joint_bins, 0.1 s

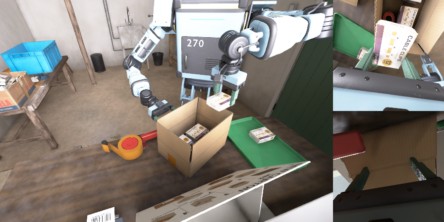R joints 34 41 -56 95 135 -16 85, 461 -81 92, 48 85 -21, -87 49 0, 100. L joints 110 28 -103 92 103 -87 29, 458 133 256, -13 6 -99, -56 -83 3, 65. Torso joints 504. Base. Camera 1029 84 586, -76 -26 -59, -31 95 -2

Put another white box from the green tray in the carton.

128 128 128 128 128 128 128 232 126 116 127 119 131 127 134 127 128 128 128 128
